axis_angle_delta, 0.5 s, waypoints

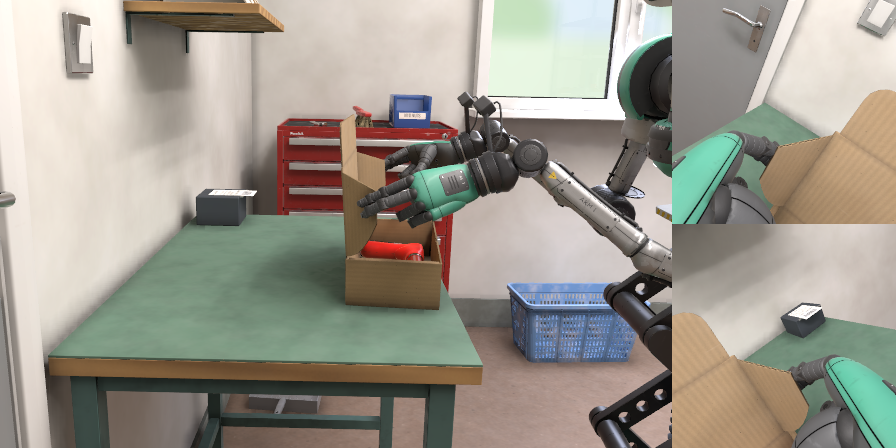R 588 -149 956, 65 58 -50, 67 -74 2, 96, tips 15 -12 123, 24 108 124, 7 106 125, -10 40 66, -22 39 59. L 585 155 955, 65 -57 -49, -66 -75 0, 96, tips 15 12 123, 24 -108 123, 6 -106 125, -10 -40 66, -21 -39 60. Base. Camera 565 1176 1152, 11 -97 -22, -99 -11 2

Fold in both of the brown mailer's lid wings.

right position: -1.8 2.6 -0.2; rotation: 0.21 0.38 0.90 0.7; thumb: 0.0 0.0 0.0; index: 0.1 -0.6 0.2; middle: 0.0 0.0 0.0; ring: 0.0 0.0 0.0; little: 0.0 0.0 0.0
left position: -1.8 -2.7 -0.1; rotation: 0.19 0.07 -0.98 1.2; thumb: 0.0 0.0 0.0; index: 0.1 0.7 0.2; middle: 0.0 0.0 0.0; ring: 0.0 0.0 0.0; little: 0.0 0.0 0.0
base: 0.0 0.0 -0.1
